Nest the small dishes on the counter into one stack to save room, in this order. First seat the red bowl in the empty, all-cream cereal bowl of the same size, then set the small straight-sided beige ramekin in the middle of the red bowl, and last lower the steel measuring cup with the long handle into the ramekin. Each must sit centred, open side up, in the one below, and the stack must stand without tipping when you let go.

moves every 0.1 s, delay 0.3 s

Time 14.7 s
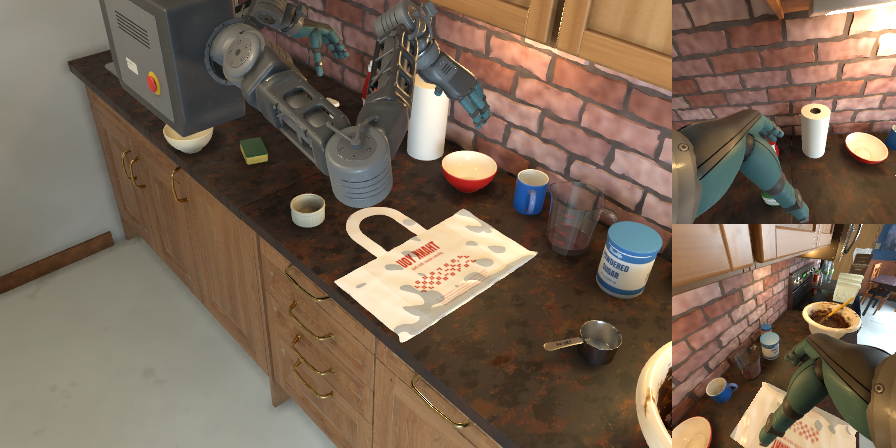C538 R562660556525587543574512434096t515488623i521606624m504606625r487607622e508641468 L495681653539589478445503416096t515512623i521394624m504394625r487393622e399680694

hold
R500498500 L500498500
R500492500e500493500 L500493500e500493500
R500485500e500484500 L500485500e500484500
R500478500e500478500 L500478500e500478500
R500474500e501477501 L500473500e503477500
R500473500e502477501 L500473500e503477500
R500476500e501478501 L501476500e501478500
R500479500e500478500 L500479500e499478500
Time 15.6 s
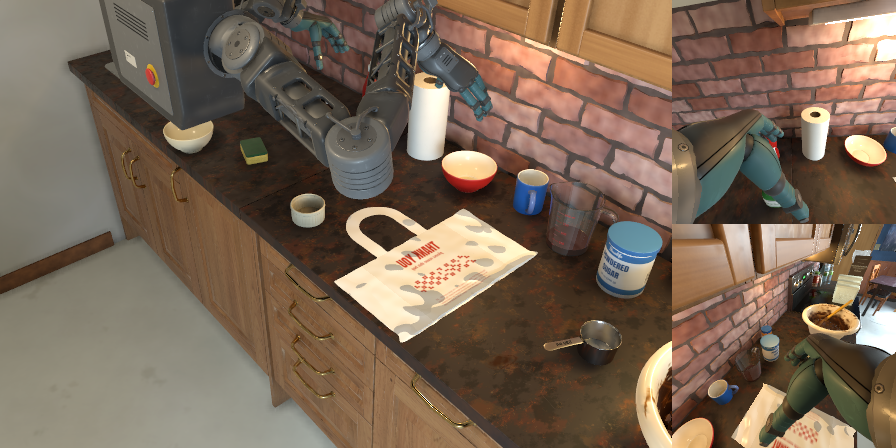C538 R562653556525587543574512434096t515488623i521606624m504606625r487607622e508633468 L495674653539589478445503416096t515512623i521394624m504394625r487393622e399672694

R500479500e500477500 L500478500e500478500
R500479500e500478500 L500479500e499478500
R500478500e500478500 L500479500e499478500
R500478500e500478500 L500479500e499478500
R500477500e500477500 L500477500e500478500
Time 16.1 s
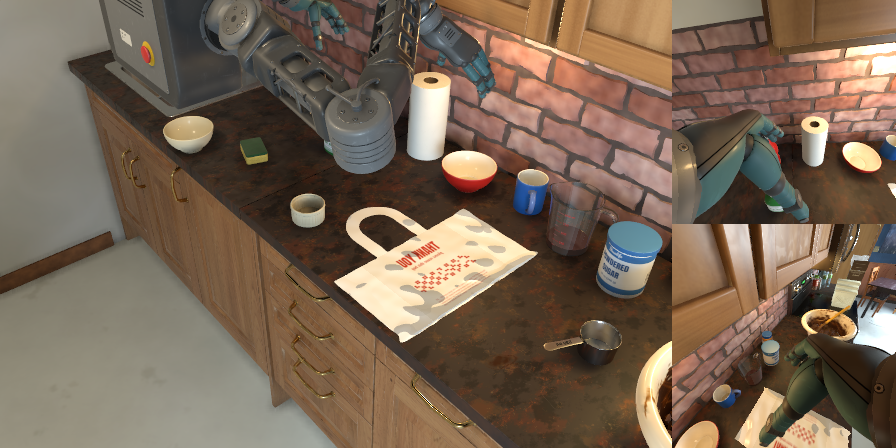C538 R562641556525587543574512434096t515488623i521606624m504606625r487607622e508622468 L496661653539589478445503416096t515512623i521394624m504394625r487393622e400661694

R500480500e499478500 L500480500e499478500
R500486500e498480499 L500485500e496480500
R500494500
hold
hold
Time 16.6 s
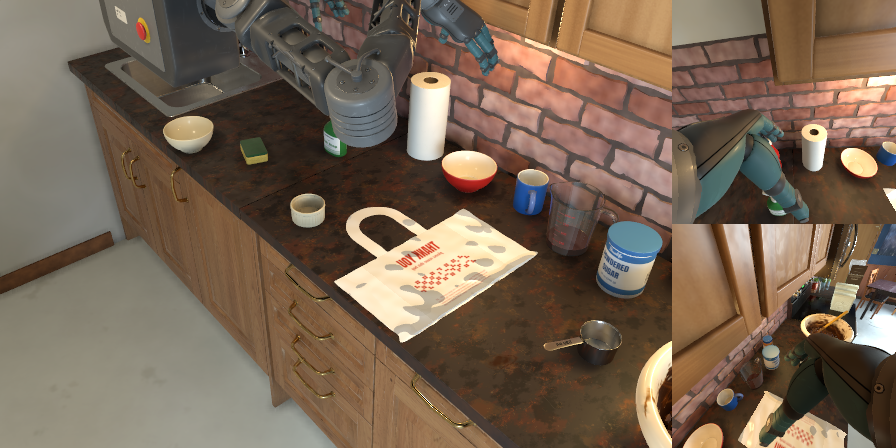C538 R562630556525587543574512434096t515488623i521606624m504606625r487607622e508610468 L496650653539589478445503416096t515512623i521394624m504394625r487393622e399650694

hold
hold
hold
B500494500
B500484500
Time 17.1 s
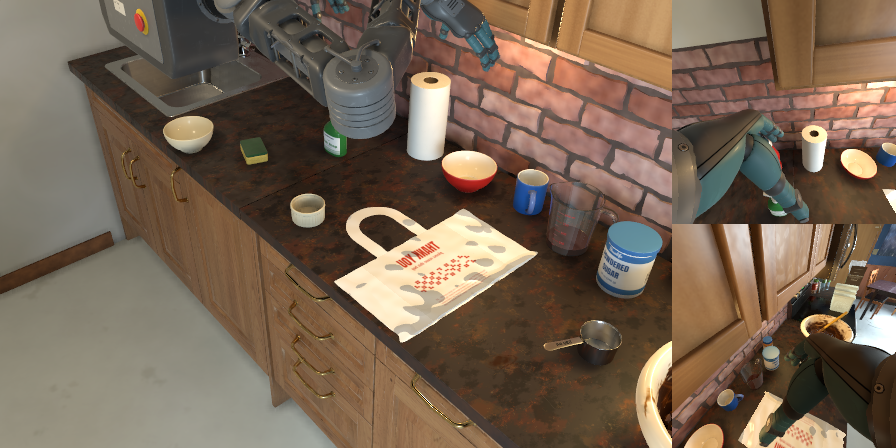C538 R562629556525587543574512434096t515488623i521606624m504606625r487607622e508610468 L496649653539589478445503416096t515512623i521394624m504394625r487393622e399649694

B500470501
B500458501
B501448501
B501440501
B500435501
B500432501
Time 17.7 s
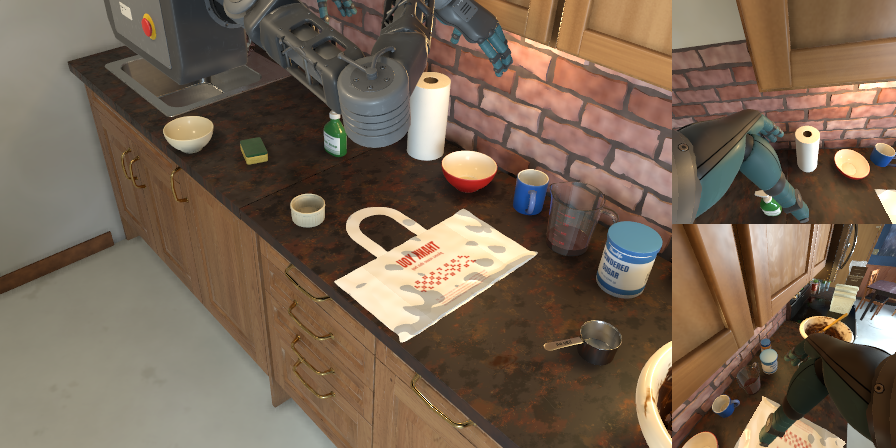C538 R570629546525587543574512434096t515488623i521606624m504606625r487607622e518610456 L503649643539589478446503416096t515512623i521394624m504394625r487393622e408649682

B500433501
B500436502
L499500500 B500442502
B501450501
B500461500
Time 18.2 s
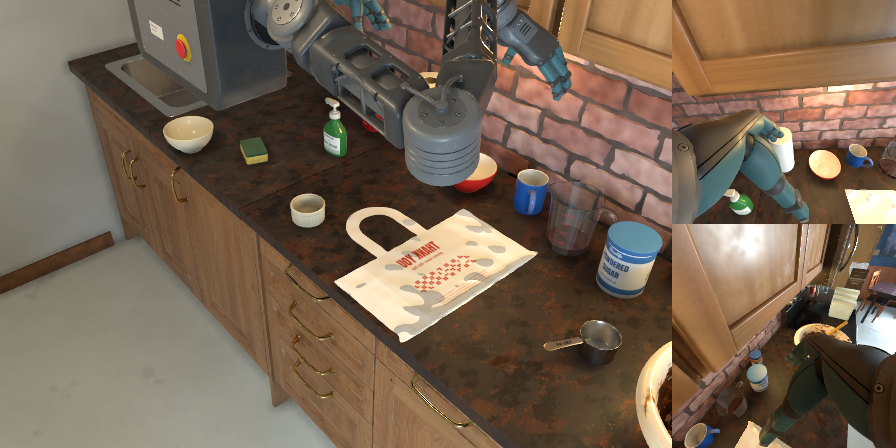C538 R592629521524587543574512434096t515488623i521606624m504606625r487607622e540610430 L525649617540589478446503416096t515512623i521394624m504394625r487393622e429649655

B500473500
B500486500
hold
hold
hold
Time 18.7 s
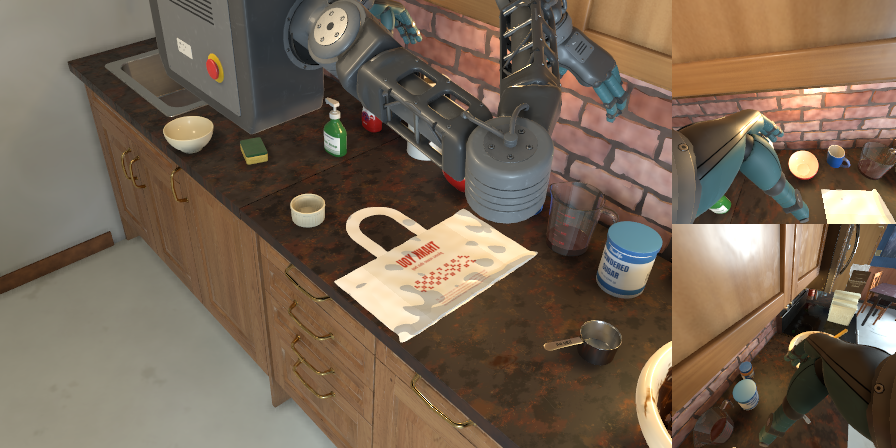C538 R605629504524587543575512435096t515488623i521606624m504606625r487607622e552610416 L538649601539589478446503416096t515512623i521394624m504394625r487393622e441649641

hold
hold
L501504501t500494501i500506501m500507500r500507500
L504510503501501500500t500489501i500512501m500512500r500512500
L507520507503503500500t500487501i500514501m500512500r500512500
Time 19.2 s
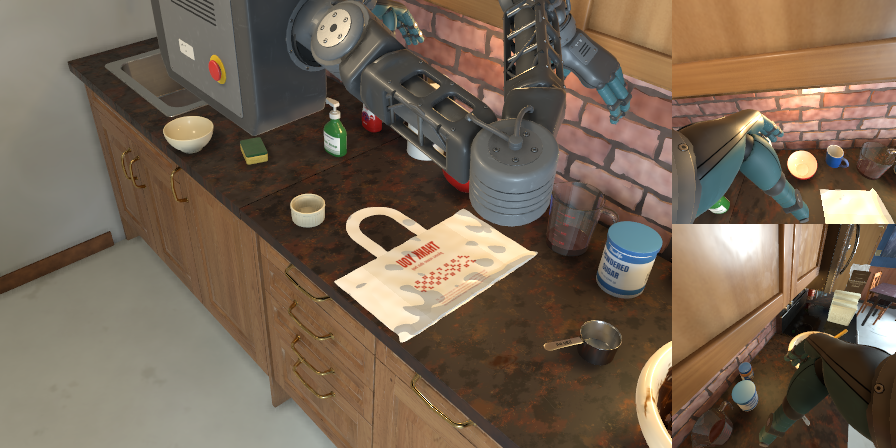C538 R605629504524587543575512434096t515488623i521606624m504606625r487607622e551610416 L538649601540589478446503416096t515512623i521394624m504394625r487393622e440649641

L510528510505505499500t500487500i500512500m500512500r500512500
L514538513508506499500t500488500i500511500m500512500r500512500
L517545515510508498500t500488500i500511500m500512500r500512500e485500501
L518550517511510498500t500487500i500511500m500512500r500512500e486500501
L518552517513511498500t500489500i500512500m500512500r500512500e489501500
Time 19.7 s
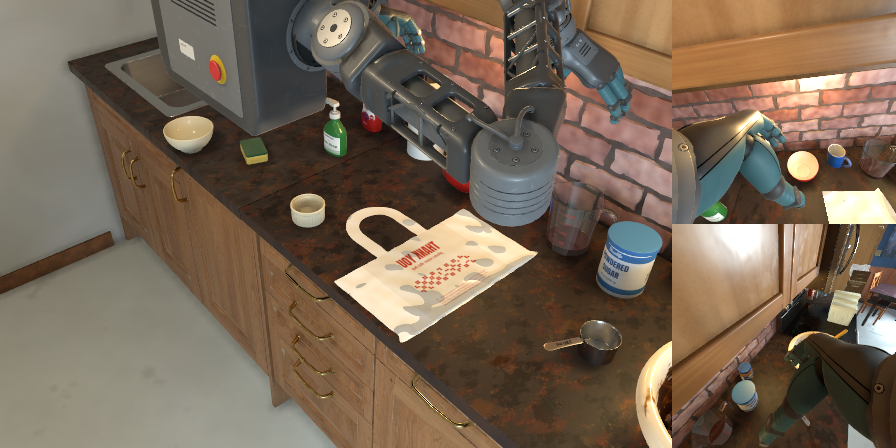C538 R605629504524587543575512434096t515488623i521606624m504606625r487607622e552610416 L541659604539590481442508419071t515496624i521411626m504409625r488409622e435650641

L518552516514512498500t500490500i500512500m500512500r500512500
L518551515514512498500t500491500i500506500m500505500r500505500
L518552514514512498500t500498500i500504500m500505500r500505500
L519552513514512498500t500497500e506507493
L519553512514512498500t500498499i500504499e510508492
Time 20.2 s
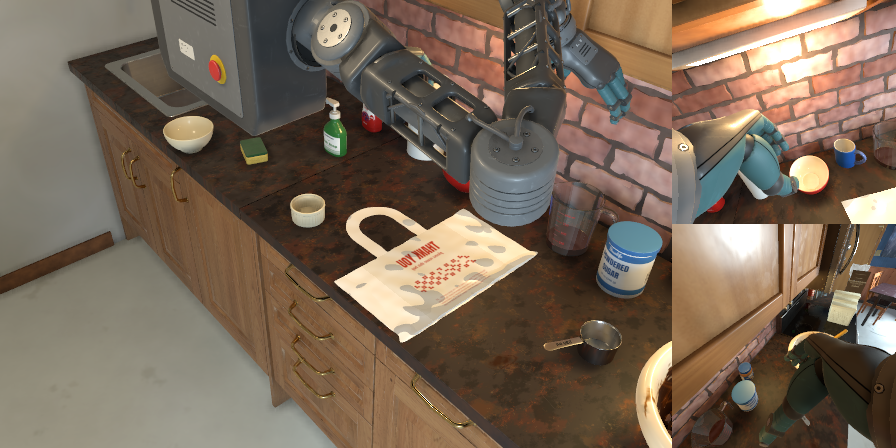C538 R605629504524587543575512434096t515488623i521606624m504606625r487607622e552610416 L550684612539592494429526435036t515479624i521429626m504428625r488428622e431651640

L519552512513512498500t501490498i500507498m500503499e513511489
L518553510512511498500t500498500i500502500m500501500e514514484
L517551509511509498500t500501501i500498501e516515481
L515545507509507498500i500496501m500499500e516515480
L512537505506505499500
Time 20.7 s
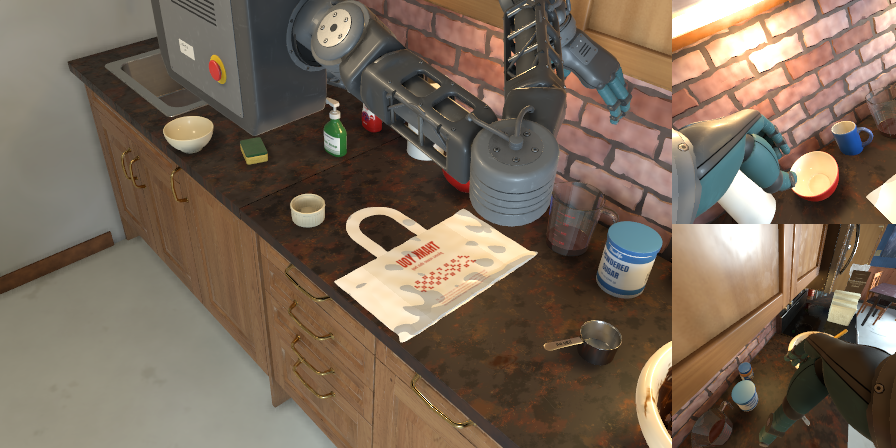C538 R605629504524587543575512434096t515488623i521606624m504606625r487607622e552610416 L560712619542590507418541459023t516472623i521435624m504432625r488431622e436656635

L508524503504503499500
L505515502502502499500
L501507501501501500500
L500502501
hold
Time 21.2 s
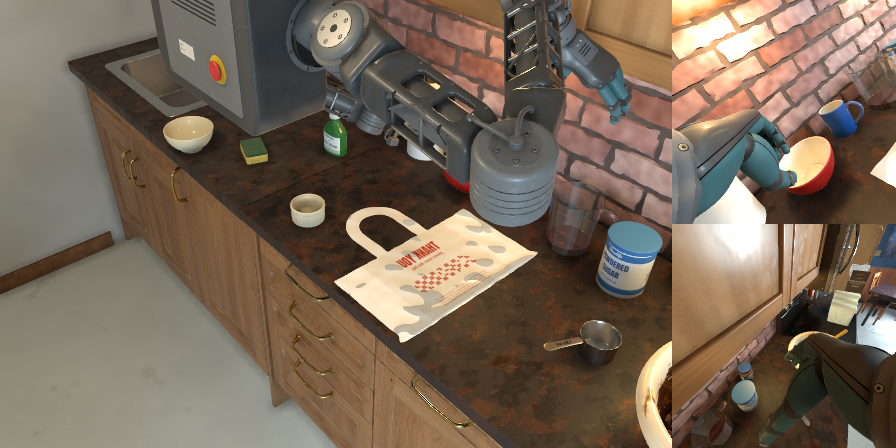C538 R605629504524587543575512434096t515488623i521606624m504606625r487607622e552610416 L566730622545588514416547473028t515474625i521432625m504432625r488431622e442662626

hold
L502504500t500498500r500502500
L504509500t500494499i500503500m500501500
L506516499t500499500i500502500m500502500
L508522499
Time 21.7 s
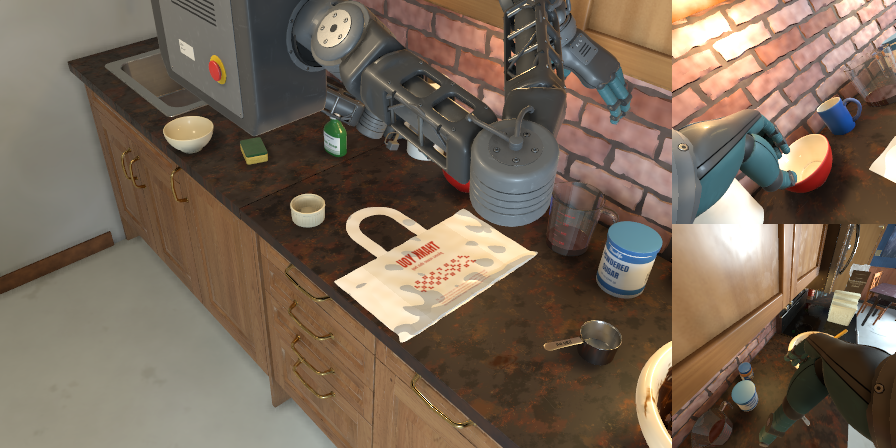C538 R605629504524587543575512434096t515488623i521606624m504606625r487607622e552610416 L567732622545588514416547474027t515474625i521432625m504432625r488431622e443663626

L509526500
L508526501t500501500e518507478
L505520502e515504484
L503513501e510502490
L501506500
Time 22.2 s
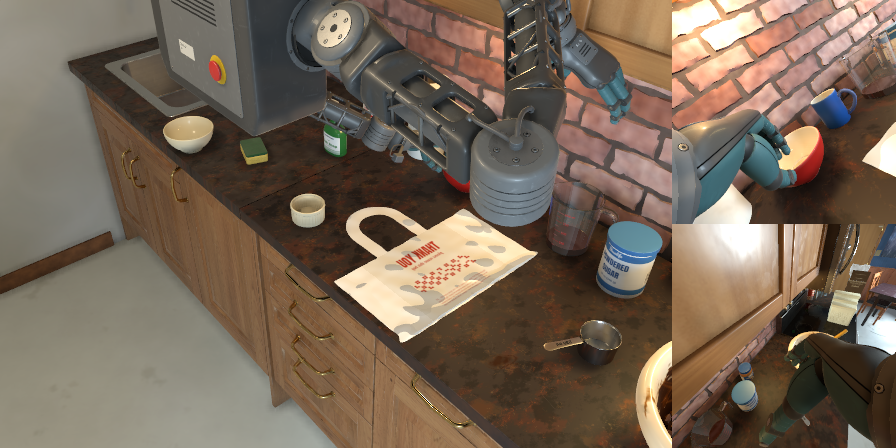C538 R605629504524587543575512434096t515488623i521606624m504606625r487607622e552610416 L570743622545588514416547474024t515473625i521434625m504434625r488433622e450667617

L501502500
hold
hold
L499500499
L498500499
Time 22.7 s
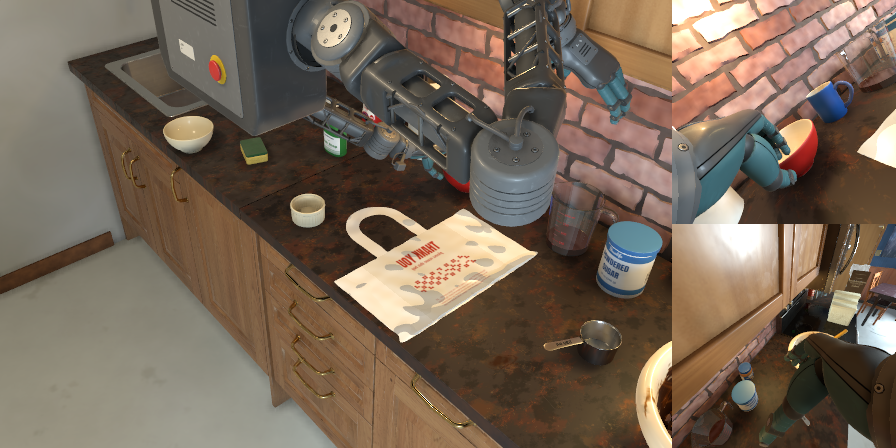C538 R605629504524587543575512434096t515488623i521606624m504606625r487607622e552610416 L571747622545588514416547474024t515473624i521434625m504434625r488433622e453667614

L497500499
L497500499500500499500
hold
hold
L500500500
hold
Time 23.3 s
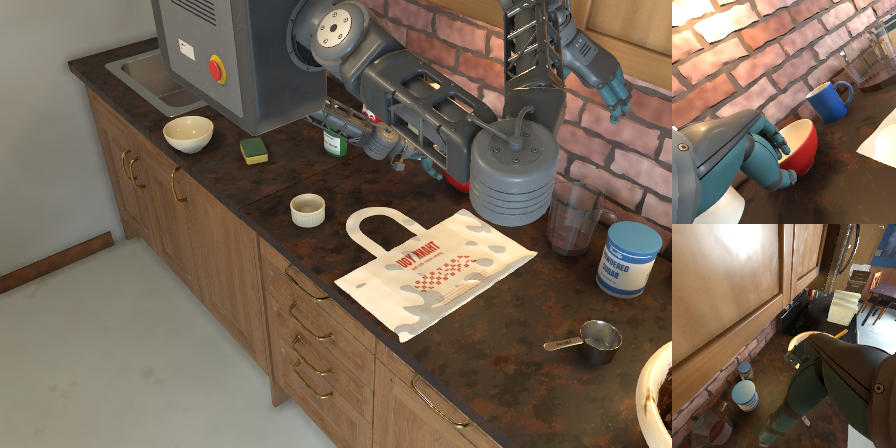C538 R605629504524587543575512434096t515488623i521606624m504606625r487607622e552610416 L570747622546588514416548474024t515473624i521434625m504434625r488433622e451668614

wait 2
Lt500495500i500505500m500504500r500505500
hold
Lt500495500i500505500m500504500r500505500
Lt500495500i500505500m500504500r500505500
Lt500496500i500505500m500504500r500505500
Lt500496500i500506500m500504500r500501500
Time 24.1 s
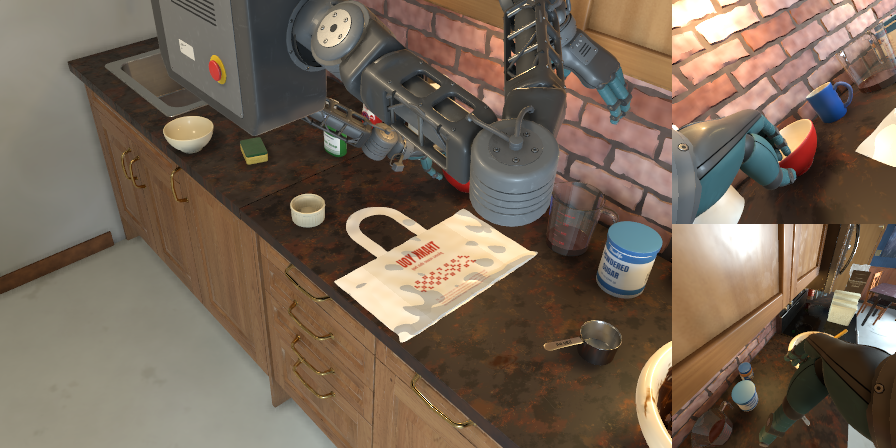C538 R605629504524587543575512434096t515488623i521606624m504606625r487607622e552610416 L570747622546588514416548474016t515469624i521438625m504437625r488437622e451668614

Lt500495500i500506500m500504500r500499499
Lt500495500m500504500
Lt500495500i500501499m500505500
Lt500495500i500500499m500505500
Lt499500500m500502500
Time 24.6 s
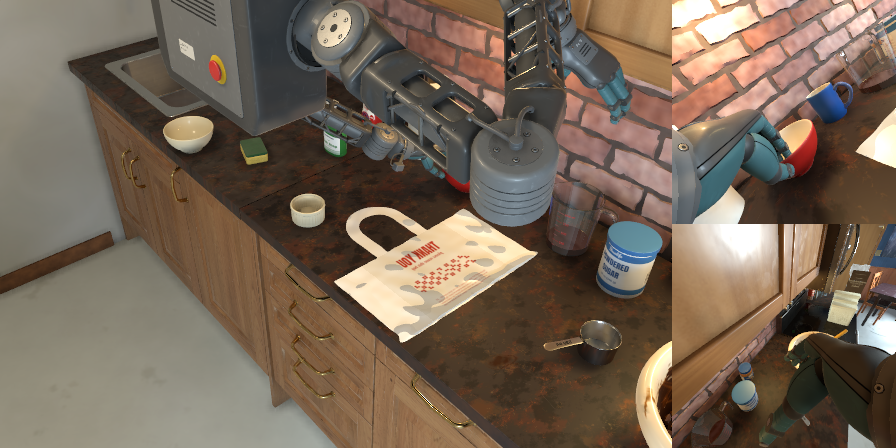C538 R605629504524587543575512434096t515488623i521606624m504606625r487607622e552610416 L570747622546588514416548474004t515463625i521444626m504443625r487439622e451667614

Lt501486495i499512497m500503498r500501500
Lt503473487i498520492m500507495r500503499
Lt505464479i498525488m501511493r501504499
Lt505466480r501504499
Lt506466481i502525488m501512494
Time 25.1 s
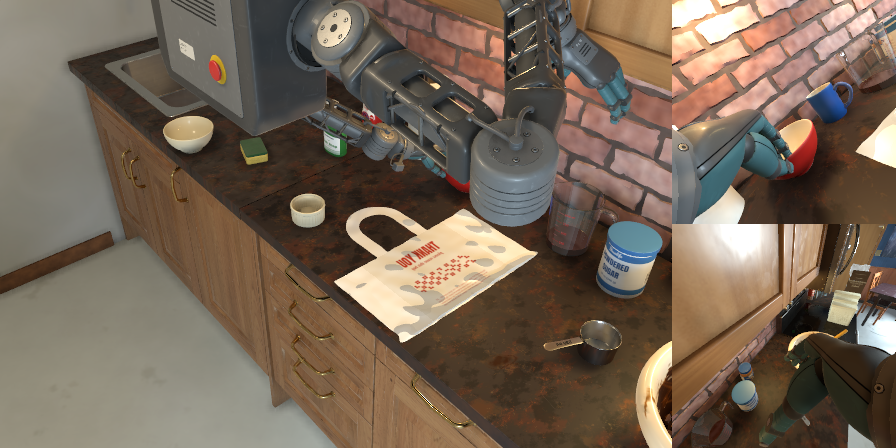C538 R605629504524587543575512434096t515488623i521606624m504606625r487607622e552610416 L570747622546588514416548474000t515459624i521445626m504445626r487439621e451668614

Lt504467481
L499499500
hold
hold
hold
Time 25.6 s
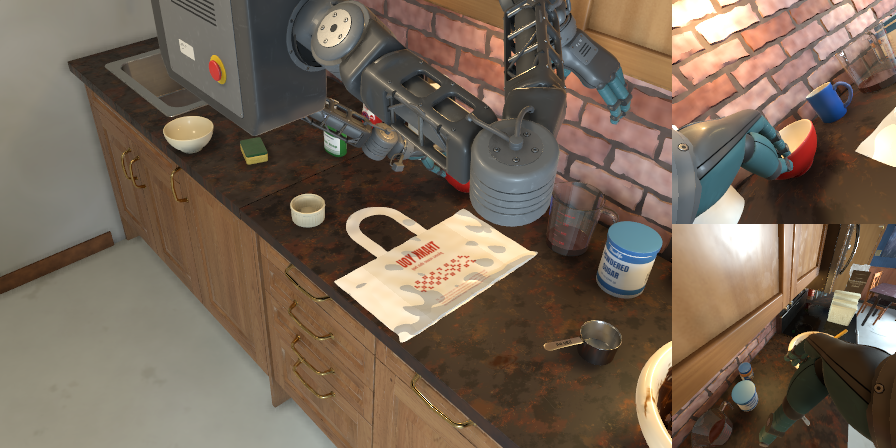C538 R605629504524587543575512434096t515488623i521606624m504606625r487607622e552610416 L570747622546588514416548474000t516457624i521445626m504446625r488441621e451668614

L501495501
L500489500
L493480498500498500500
L483475494500496500500
L467474490501494500500
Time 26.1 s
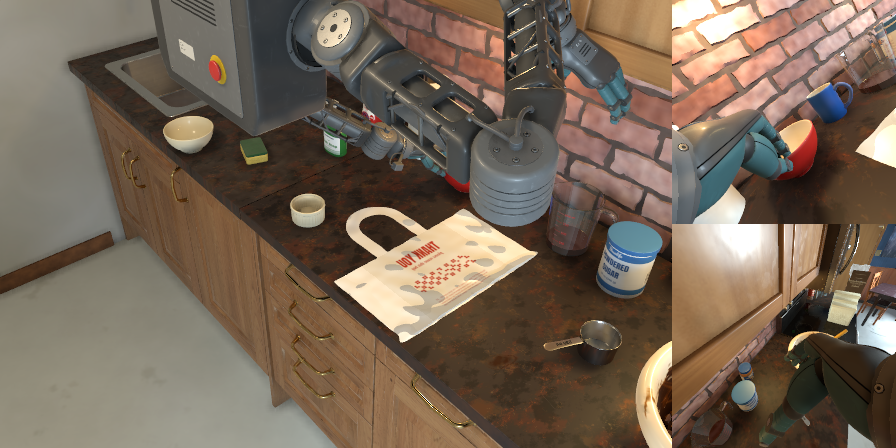C538 R605629504524587543575512434096t515488623i521606624m504606625r487607622e552610416 L570745622546588514416548474000t516457624i521445626m504446625r488440621e450667615

L456476487501493499500e455499514
L448481487501491499500e452499509
L446484489502490498500e453499503
L446485490502489498500
L445486492502489498500t502468482r500504499
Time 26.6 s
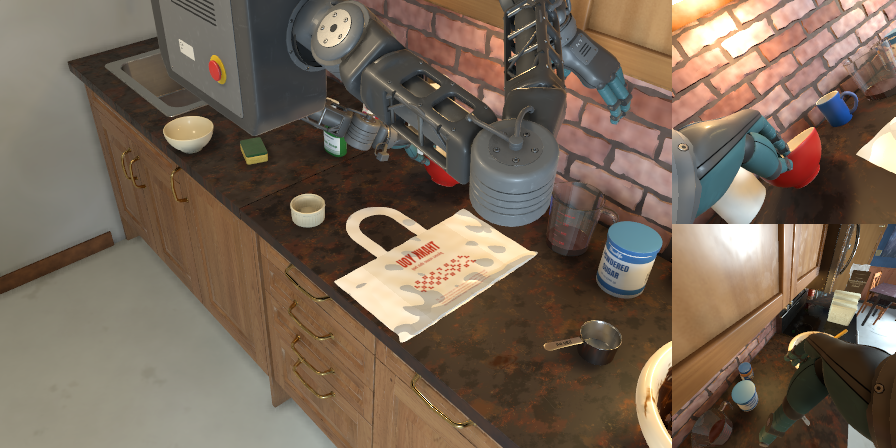C538 R605629504524587543575512435096t515488623i521606624m504606625r487607622e552610416 L552734617543588520419548465000t516457623i521444626m504445625r488441621e430666622

L444488495502488498500
L444489498503487498500e460493496
L444490499503486498500e464491496
L444491501503486498500e466489496
L444492503502486498500
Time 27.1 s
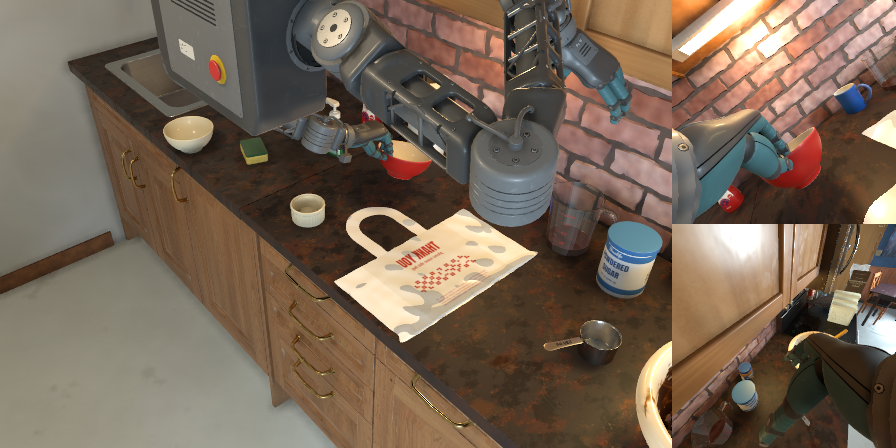C538 R605629504524587543575512435096t515488623i521606624m504606625r487607622e552610416 L523727615540587531429550451000t516457623i521444626m504445625r488441621e407664621

L444493506502486498500
L444493508503485498500
L444493509503484498500
L445493511503484498500
L446494513503485498500e479482502
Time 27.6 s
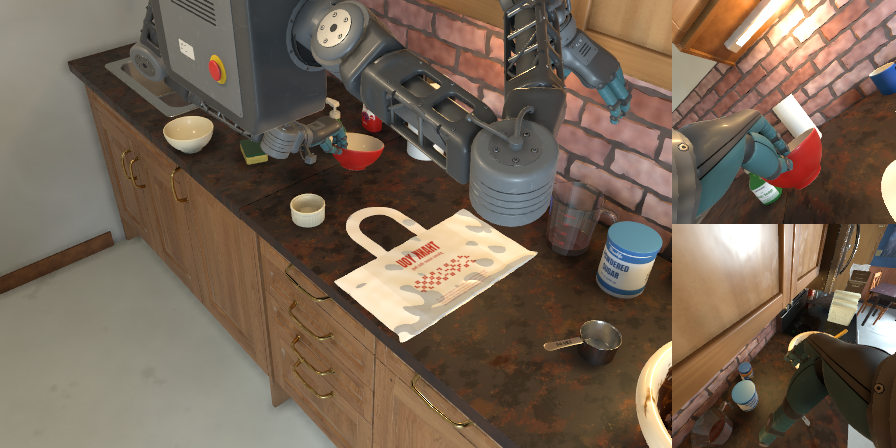C538 R605629504524587543575512435096t515488623i521606624m504606625r487607622e552610416 L494723617532585543444553436000t516457623i521444626m504445625r488441621e390657620

L446494515503485499500e482481504
L446495516503485499500t501469483i498527487m501513493e483481504
L446495518503485499500
L447496520503485498500
L448495522503485499500
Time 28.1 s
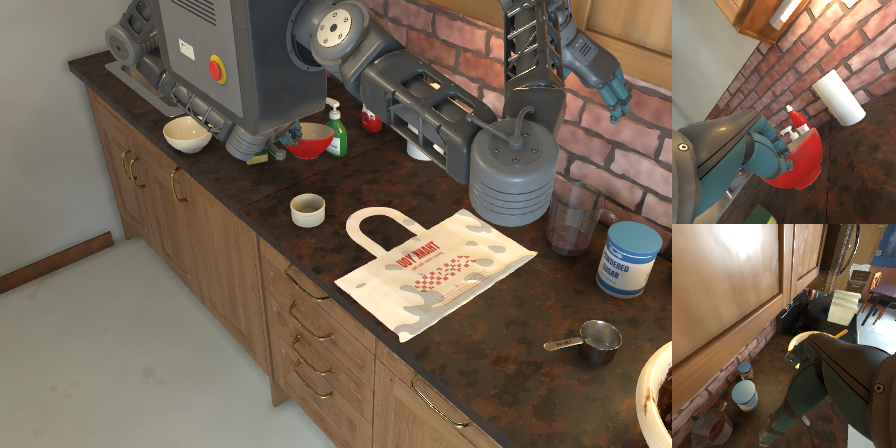C538 R605629504524587543575512435096t515488623i521606624m504606625r487607622e551610416 L465720624521582553464556426000t516457623i521444627m503446625r488441621e379647621

L448496523503485499500
L448496525503485499500
L449497526503486499500
L450498527503487499500
L451498529503488499500
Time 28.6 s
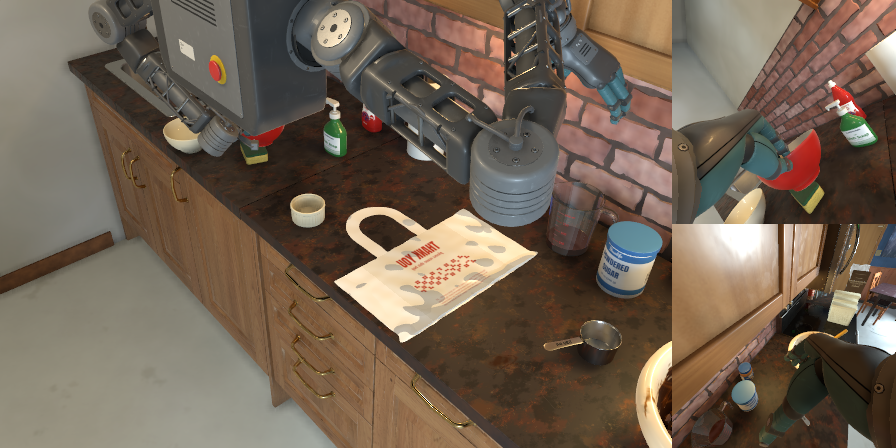C538 R605629504524587543575512435096t515488623i521606624m504606625r487607622e552610416 L437718635508580559486560421000t516457624i520444627m502446625r488442621e372635624

L451499530502488500500
L452500531502488500500
L454502532502489500500
L456504532502491500500t501469483i499528486m503513492r500503499
L463506529502493500500
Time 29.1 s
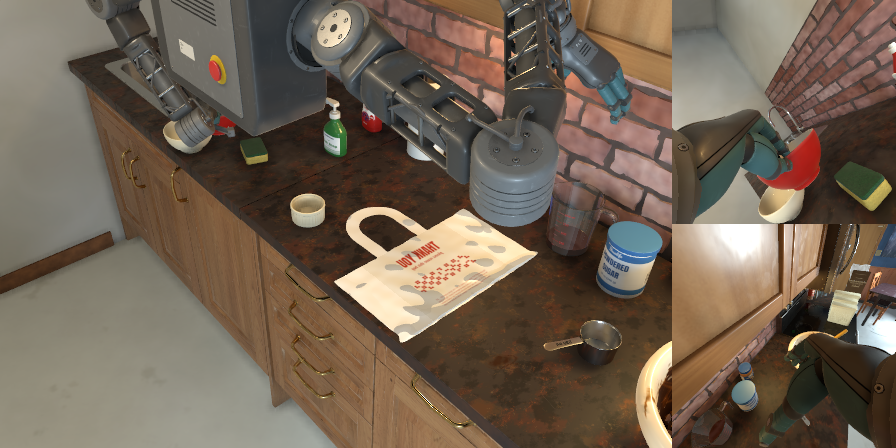C538 R605629504524587543575512435096t515488623i521606624m504606625r487607622e552610416 L411718650496579562504562422000t516457624i520444627m502446625r488442621e371623630

L471508523502494500500
L482509514501496500500m497511493
L491509507501497500500
L497506502
hold
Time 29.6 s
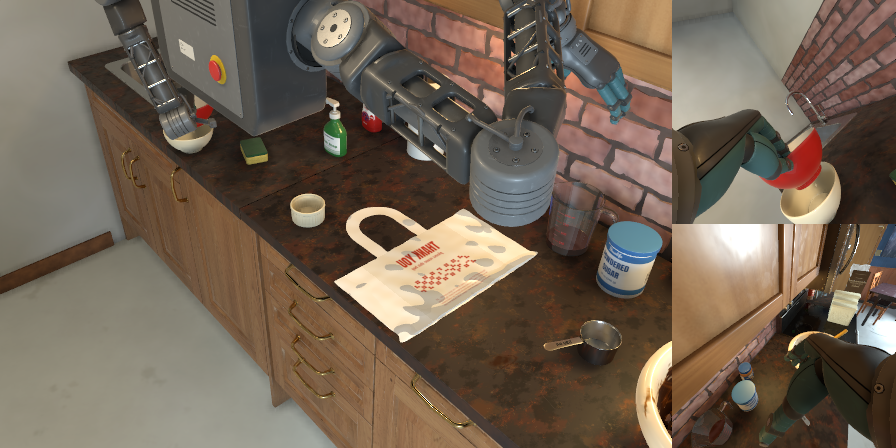C538 R605629504524587543575512434096t515488623i521606624m504606625r487607622e552610416 L393722663489577562514563424000t517457624i521445626m508446625r488443621e371619633

hold
hold
L499501502502500502500
L498504504504500503500e501509497
L497508506506500505500t500469483m500512492
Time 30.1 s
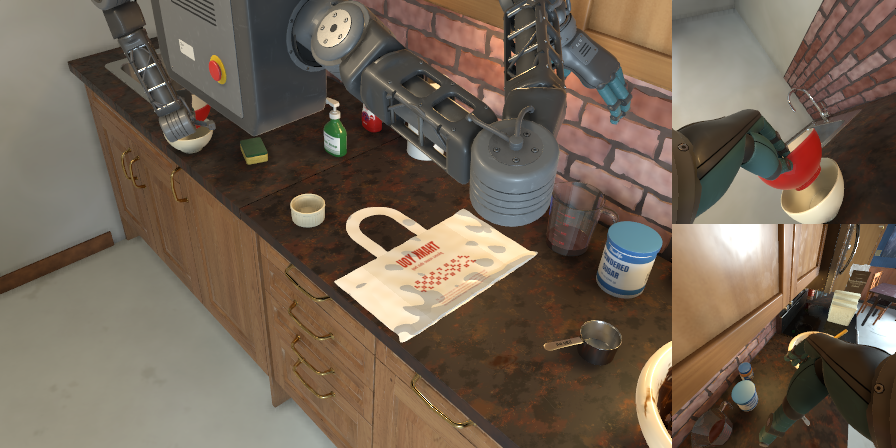C538 R605629504524587543575512434096t515488623i521606624m504606625r487607622e552610416 L392724664488577562515563424000t516457624i520444626m505446625r488443621e371621632

L497513509508500507500
L497521508507500506500
L497527506506500505500
L498528504
L499525502
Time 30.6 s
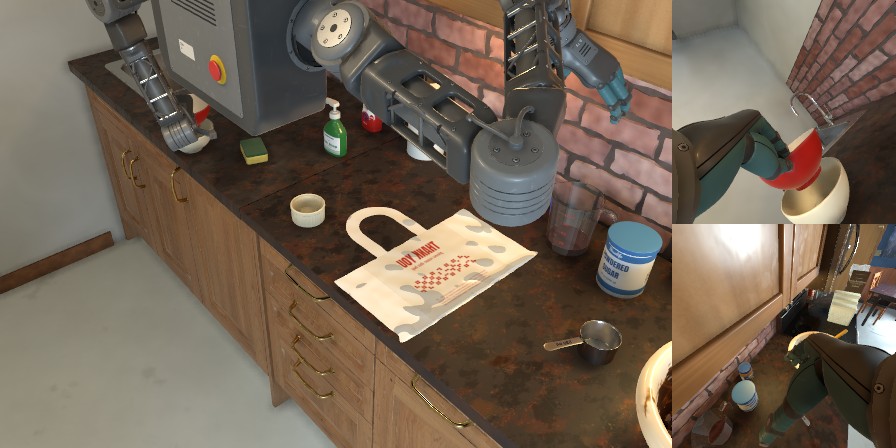C538 R605629504524587543575512434096t515488623i521606624m504606625r487607622e552610416 L391730667482570569509571430000t516458624i520445626m505446625r488443621e371630627

L500518501
L500512500
hold
hold
hold
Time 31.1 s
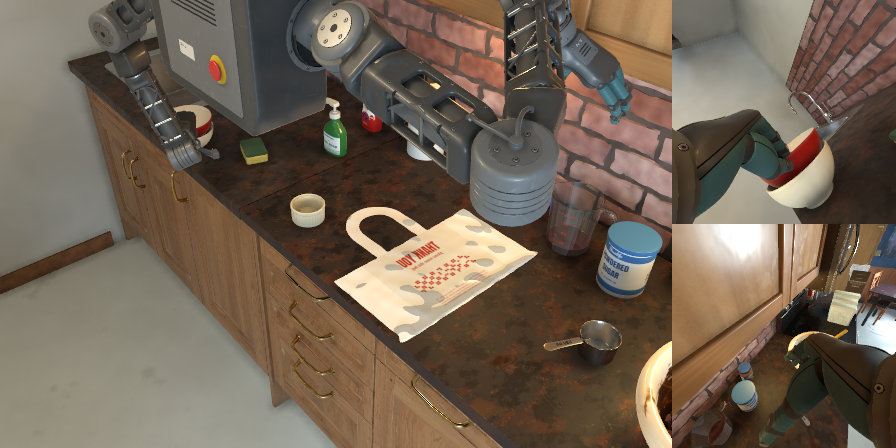C538 R605629504524587543575512434096t515488623i521606624m504606625r487607622e552610416 L391741668480568571507573432000t516458624i520445626m505446625r488443621e373642620

hold
L499501501
L499502501
L500503501
L500502501
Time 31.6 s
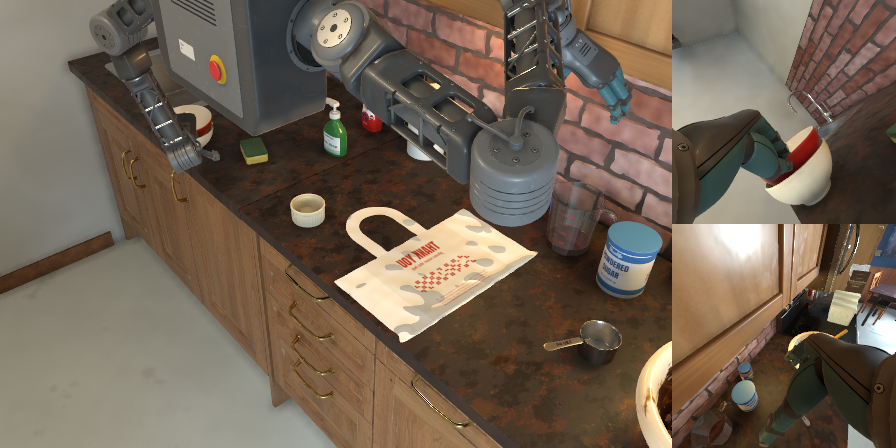C538 R605629504524587543575512434096t515488623i521606624m504606625r487607622e552610416 L390742668480568571507573432000t516458624i520445626m505446625r488443621e374642620

hold
hold
hold
L500499499
L500499497
L501498496t500469484i498526486
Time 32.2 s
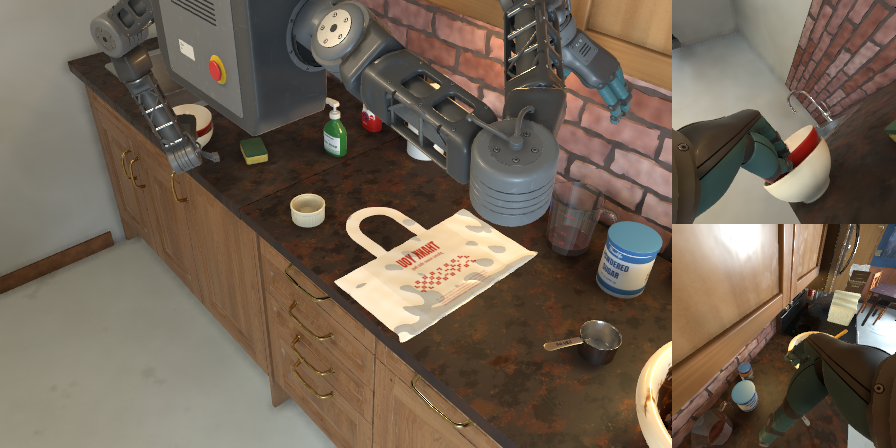C538 R605629504524587543575512434096t515488623i521606624m504606625r487607622e552610416 L390743668480568571507573432000t516458624i520445626m505446625r488442621e374643619

L501498495
hold
Li497525487
hold
hold
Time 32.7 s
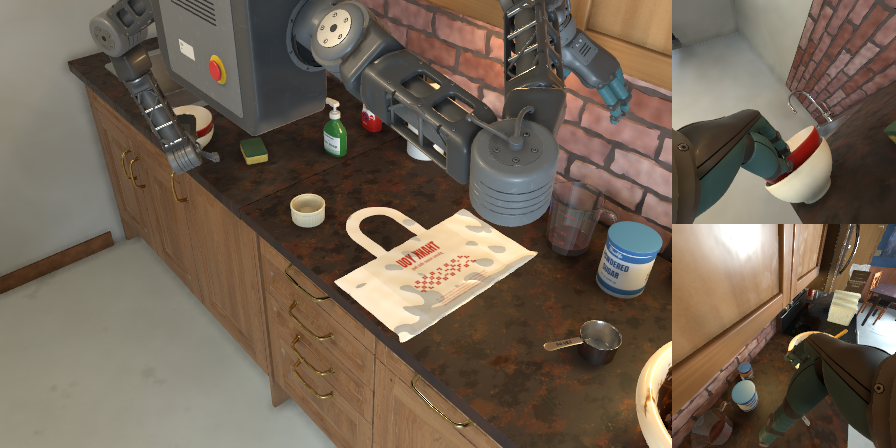C538 R605629504524587543575512434096t515488623i521606624m504606625r487607622e552610416 L390742667480568571507573432000t516458624i522446626m505446625r488442621e373643619

L501497499
L501496498
L501496496
L501497495
L501499495
L500500497
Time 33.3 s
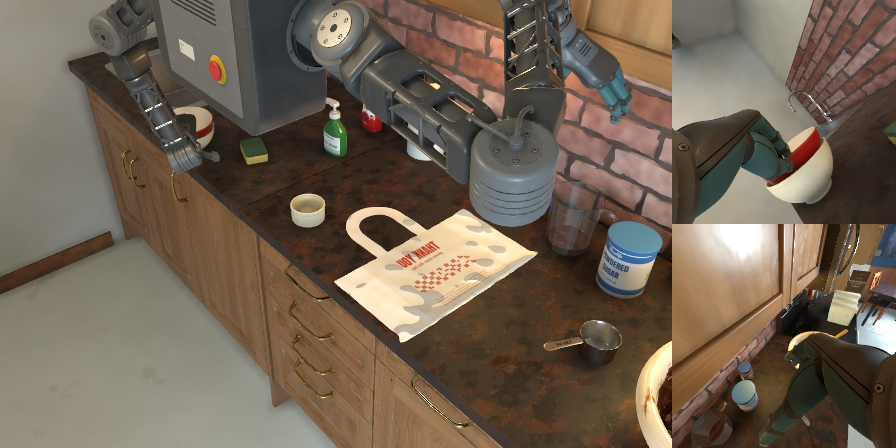C538 R605629504524587543575512434096t515488623i521606624m504606625r487607622e552610416 L391741666480568570507573432000t516458624i522446626m506446625r488442621e373642619

hold
hold
hold
L500500500t500483494i499513495m499507497r500502499
Lt499500500i500501500m500501500r500501500
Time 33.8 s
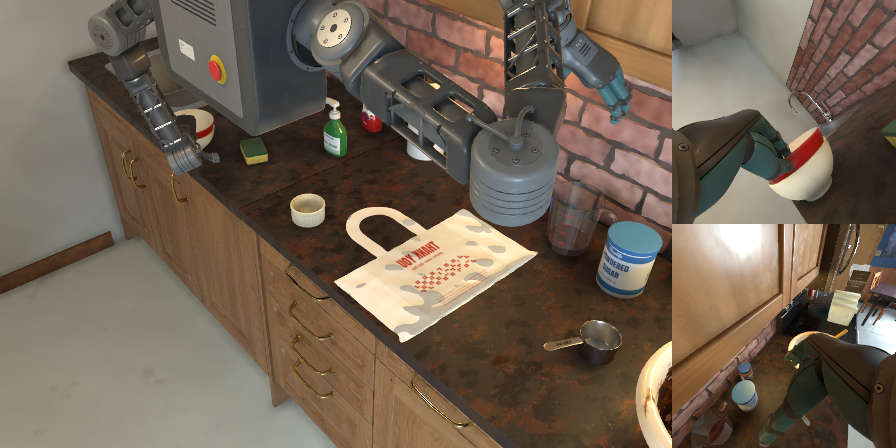C538 R605629504524587543575512434096t515488623i521606624m504606625r487607622e552610416 L391741665480568571507573432000t516458624i522446626m506445625r488442621e373642619

Lt500502500i500498500m500498500r500498500
Lt500504499i499497499m501496499r500495500
Lt500511500i500490499m501491499r500488500
Lt499525500i500480499m500476500r500481501
Lt499533500i499468498m499473500r500474501
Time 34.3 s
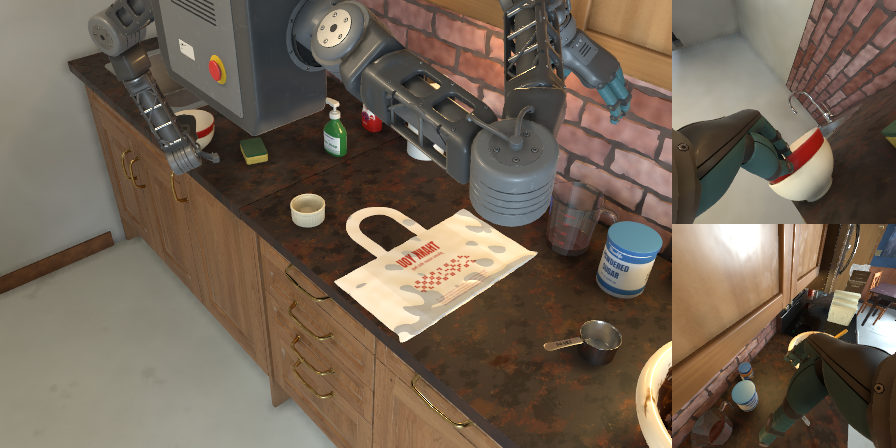C538 R605629504524587543575512434096t515488623i521606624m504606625r487607622e552610416 L391741665480568571507573432003t516461624i522443626m505442626r488440621e373642619

Lt499537500i499465499m499470501r500465501
Lt500530499i499470499m499472500r500476500
Lt500519498m499480500r500486499
Lm499489499r500493499
hold
